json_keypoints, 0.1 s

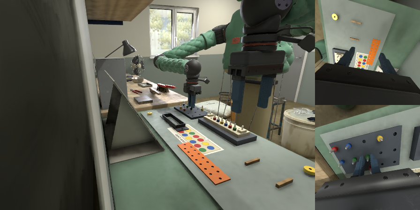R 669 59 910, 0 0 -100, 20 98 0, 18. L 921 513 1072, 0 0 -100, 98 -20 0, 72. Base. Camera 1299 707 1193, -50 -81 -30, -84 54 -3
{"right": {"points": [668.4, 59.6, 1030.4, 664.8, 40.7, 910.5, 672.3, 77.7, 910.3]}, "left": {"points": [920.9, 513.2, 1192.4, 965.8, 503.7, 1072.4, 875.8, 522.2, 1072.4]}, "base": [0.0, 0.0, 0.000]}

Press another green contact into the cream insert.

{"right": {"points": [668.8, 59.6, 1029.9, 666.6, 49.3, 909.9, 670.8, 68.9, 909.8]}, "left": {"points": [921.1, 513.5, 1192.3, 965.9, 503.9, 1072.2, 876.0, 522.4, 1072.3]}}
